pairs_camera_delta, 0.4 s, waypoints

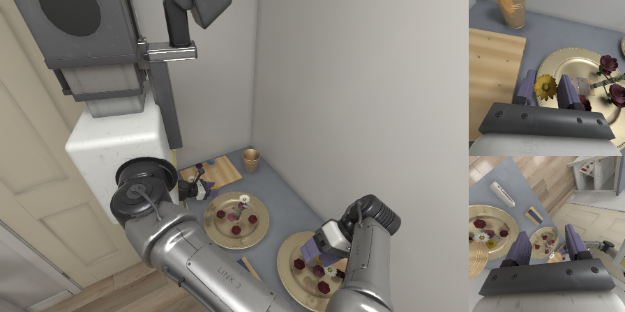R 208 253 571, -56 69 45, -81 -38 -44, 60. L -104 165 1135, 81 4 58, 46 58 -67, 41. Base. Camera 975, 0 -75 -66

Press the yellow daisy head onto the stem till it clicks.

R: position x=+0 y=+0 z=+0 | L: position x=+42 y=+51 z=-121 rotation rx=+0.1 ry=+12.5 rz=+10.4 grip=-1 | base forward=+0 left=+0 turn_left=+0.0
